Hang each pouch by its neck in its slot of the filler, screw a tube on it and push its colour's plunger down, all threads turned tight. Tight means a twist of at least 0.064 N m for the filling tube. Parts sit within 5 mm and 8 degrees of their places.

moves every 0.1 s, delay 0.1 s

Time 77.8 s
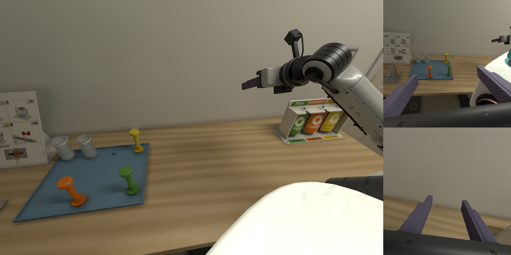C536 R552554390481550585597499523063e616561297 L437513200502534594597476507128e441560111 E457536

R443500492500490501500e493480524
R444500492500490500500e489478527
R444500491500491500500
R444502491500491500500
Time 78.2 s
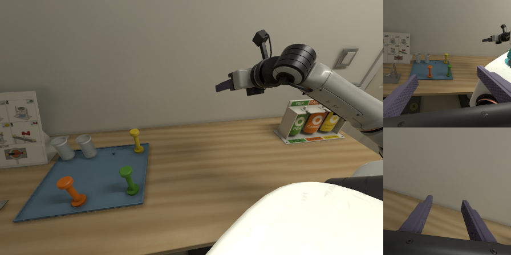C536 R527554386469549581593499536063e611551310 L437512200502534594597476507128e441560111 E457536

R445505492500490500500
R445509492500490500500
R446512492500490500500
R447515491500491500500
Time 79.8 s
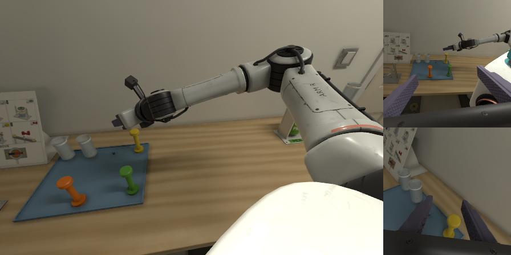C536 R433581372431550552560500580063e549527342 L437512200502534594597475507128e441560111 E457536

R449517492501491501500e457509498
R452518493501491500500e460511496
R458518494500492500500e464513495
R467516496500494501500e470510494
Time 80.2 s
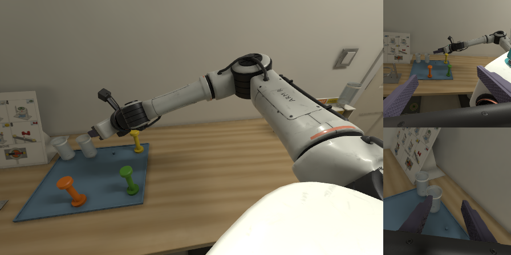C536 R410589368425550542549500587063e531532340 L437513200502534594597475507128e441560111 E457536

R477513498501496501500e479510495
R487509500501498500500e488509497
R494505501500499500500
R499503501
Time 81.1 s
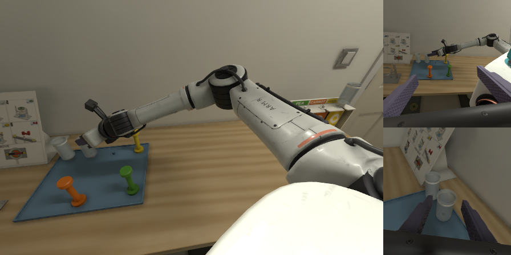C536 R401595367422550538544500590063e524535339 L437512200502534594597475507128e441560111 E457536

R494507503
R488514505
R484519507
R482522508
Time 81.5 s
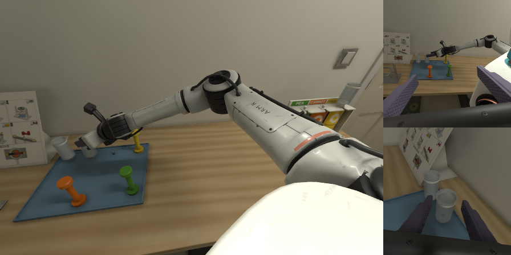C536 R396601369422550538544500590063e519540337 L437512200502534594597476507128e441560111 E457536

R481521509
R484518508
R488514505e483509490
R493509503e489505493
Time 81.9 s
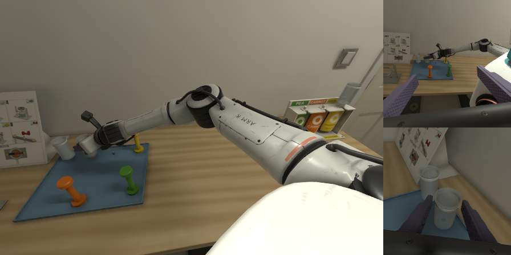C536 R390608372422550538544500590063e511545333 L437512200502534594597475507128e441560111 E457536

R496504502e494503496
Re497502499
R500501500
hold
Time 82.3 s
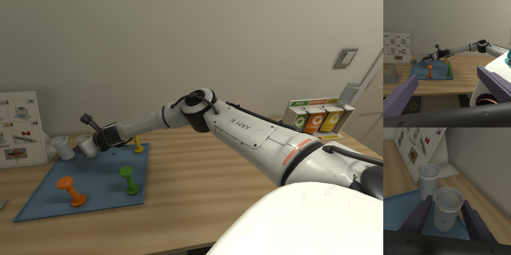C536 R389610373422550538544500590063e508546331 L437512200502534594597476507128e441560111 E457536

R500499501500500500496
hold
hold
hold
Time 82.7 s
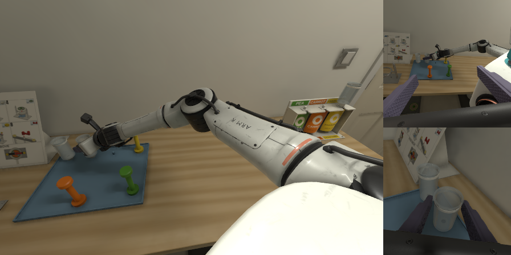C536 R389610373422550538544500590059e508546331 L437512200502534594597475507128e441560111 E457536

R500500499500500500496
hold
R500500500500500500496
hold
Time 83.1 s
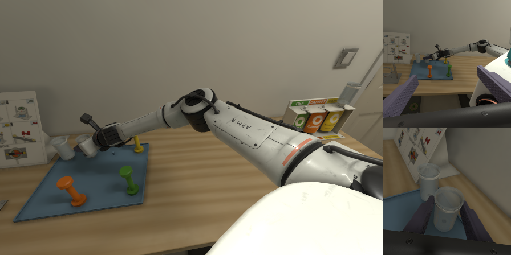C536 R389610373422550538544500590051e508546331 L437512200502534594597475507128e441560111 E457536

R500500500500500500496
hold
R500500500500500500496
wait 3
R500497500
R500493500
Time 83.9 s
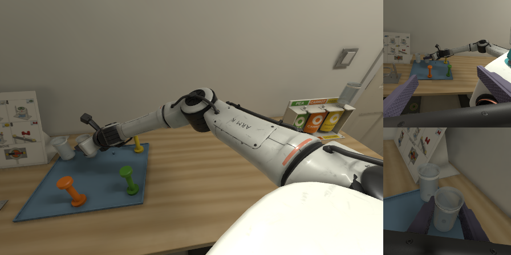C536 R389610373422550538544500590047e508546331 L437512200502534594597475507128e441560111 E457536

R501487501
R503481500500501500500
R510476501500502500500e511480507
R517471502500503500500e518477510
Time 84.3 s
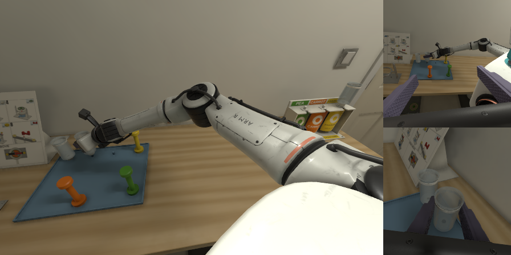C536 R390604373423550539545500589047e511540333 L437512200502534594597475507128e441560111 E457536

R526470503500504500500e528478513
R534472504500505500500e534477513
R541471506500507500500
R547474506500508500500
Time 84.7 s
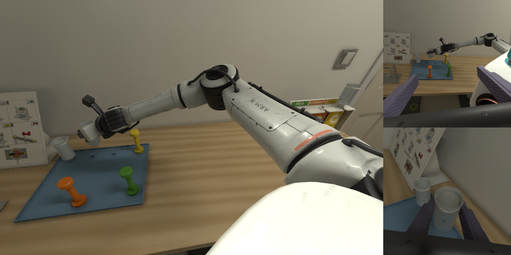C536 R402591374426550545551499586047e525531339 L437513200502534594597475507128e441560111 E457536

R549474506500508500500
R549476507499508500500e541482504
R550479507499508500500
R551484506500508499500
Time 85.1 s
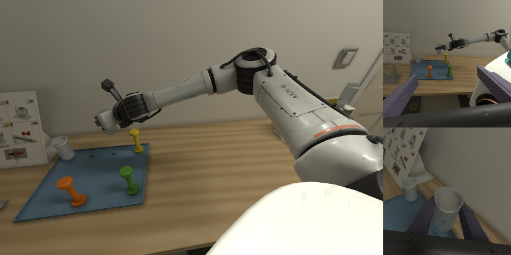C536 R424579377431549553561500579047e545524341 L437512200502534594597475507128e441560111 E457536

R553489507500509499500
R554493507500509500500e544500497
R555496507500508500500e545502494
R556497508500508499500e545504491
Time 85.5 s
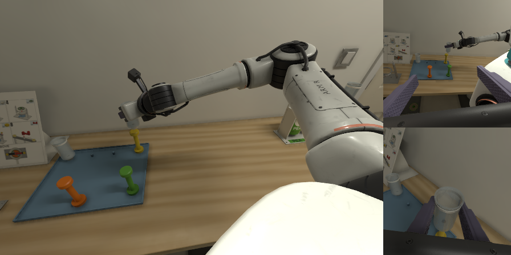C536 R447575379438549561571500571047e564524340 L437512200502534594597475507128e441560111 E457536

R557498508500509499500e545509489
R556498507500509500500e546512486
R556498507500509500500
R557498507500509499500
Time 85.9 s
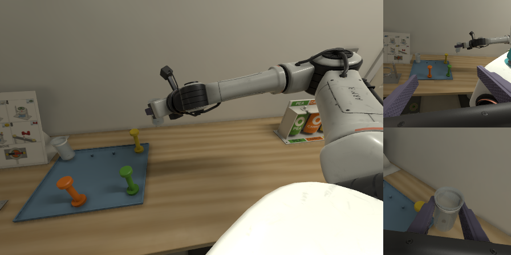C536 R472573382447549569579500561047e585529333 L437512200502534594597475507128e441560111 E457536

R557498507500508499500
R556498507500508500500
R556498507500509500500
R556497507500509500500
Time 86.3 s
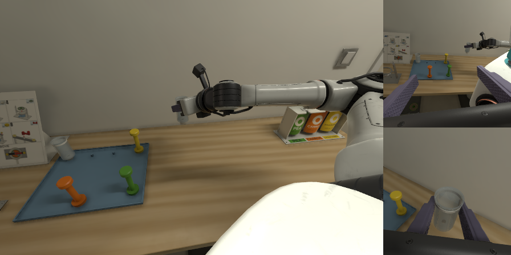C536 R497572384456549575586500551047e603541321 L437512200502534594597475507128e441560111 E457536

R556497507500508500500
R557498507500509499500e524530464
R556498506500509499500
R555497506500508500500
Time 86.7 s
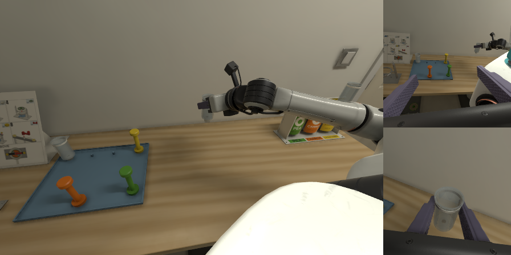C536 R522571387466549580592499540047e614554304 L437512200502534594597475507128e441560111 E457536

R556497506500508500500
R557497506500509500500e511518465
R556497506500509500500e507517468
R556497506500509500500e505514471
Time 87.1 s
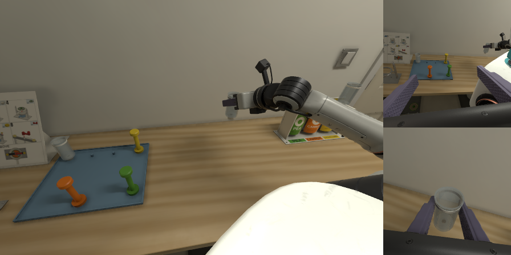C536 R547570389476550583596500528047e619563288 L437512200502534594597475507128e441560111 E457536

R556497506500509500500e504510474
R556497506500509500500e503508477
R556497505500508499500e502506479
R556497505500508499500e502505481
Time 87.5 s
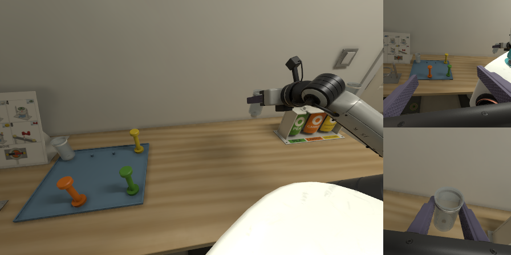C536 R571568392487550586599500516047e621567277 L437513200502534594597475507128e441560111 E457536

R556497505500509500500e501503485
R556497506500509500500e501502488
R556497506501509500500e501501490
R556497505501508500500e501500492
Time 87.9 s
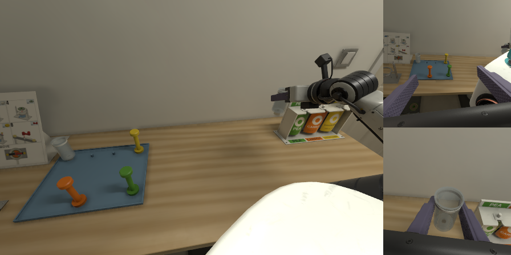C536 R596567394497550587600500503047e621567272 L437513200502534594597475507128e441560111 E457536

R556497504500508500500e501498496
R556497505500509499500e501498499
R556497505500509499500e501497502
R556497505500509500500e501496504
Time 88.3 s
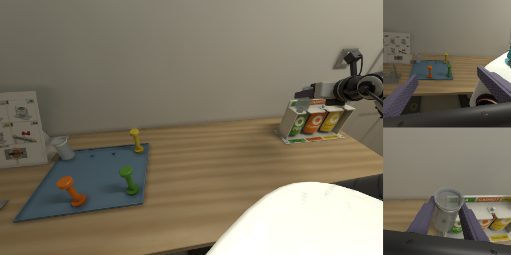C536 R621566396508550586600499491047e621566271 L437512200502534594597475507128e441560111 E457536

R556496504500509500500e501495506
R555497505500509500500e501494508
R549498507501508500500e501493511
R541499509501507499500e500494512
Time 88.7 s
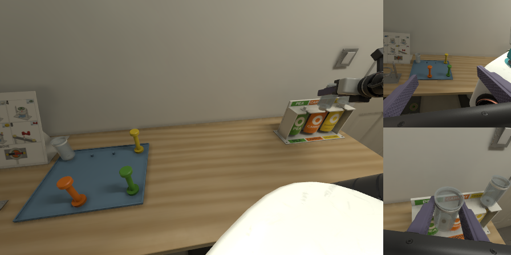C536 R645565398519550585598500478047e622564275 L437512200502534594597475507128e441560111 E457536

R530500510500505499500e500493513
R520500510500503499500e499496512
R510501508500502500500e499498508
R503501506
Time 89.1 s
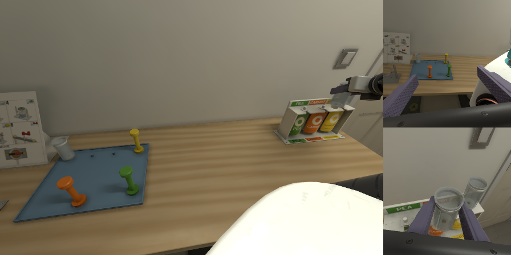C536 R658565402524549583596500472047e622562280 L437513200502534594597475507128e441560111 E457536

hold
hold
hold
R499500505
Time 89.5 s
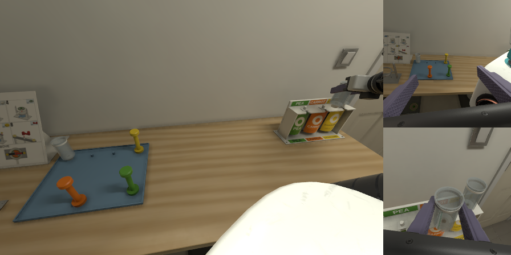C536 R658565403525550583596500472047e622561280 L437512200502534594597475507128e441560111 E457536

R498500512500500499500
R497501518
R497501519
R497501517
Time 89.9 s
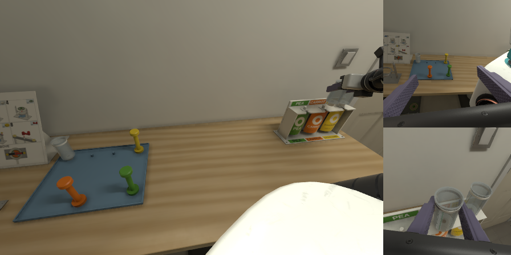C536 R657565410525550583596499472047e621559286 L437512200502534594597475507128e441560111 E457536

R498501513
R499503507
R500505503
R500507501
